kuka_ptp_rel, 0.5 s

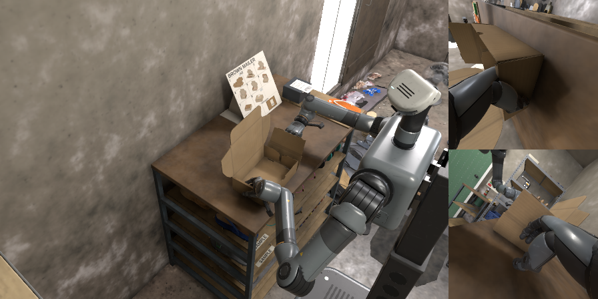R joints 16 41 -8 79 117 -87 -87, 503 -213 42, 0 62 -78, -1 78 62, 47, tips 17 15 123, 26 78 124, 6 78 125, -15 79 121. L joints 11 49 -48 121 17 -44 -44, 523 112 27, 74 17 -65, -2 97 24, 4, tips 18 -42 123, 25 -64 124, 6 -61 124, -14 -58 120. Torso joints 717. Base. Camera -34 1011 1249, 44 -59 -68, -80 -59 0

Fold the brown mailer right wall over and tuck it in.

R: PTP_REL {A1 -0.27, A2 -0.97, A3 -0.12, A4 1.34, A5 0.21, A6 0.97, A7 0.90}
R: GRIP(46.9)
L: PTP_REL {A1 0.15, A2 -0.15, A3 -0.12, A4 0.07, A5 -0.11, A6 -0.69, A7 -0.07}
L: GRIP(0.0)
